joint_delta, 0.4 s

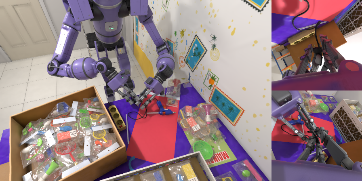R joints 53 45 -32 121 -147 62 8, 608 -8 894, 61 48 -63, 74 -64 22, 8. L joints 42 33 -11 101 -103 55 113, 613 20 852, 38 -82 -43, 92 26 31, 31. Torso joints 420. Camera 1124 -165 1568, -63 21 -75, 32 95 -1

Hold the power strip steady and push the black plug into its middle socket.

R499500501500503499502493 L498497501501500496499521
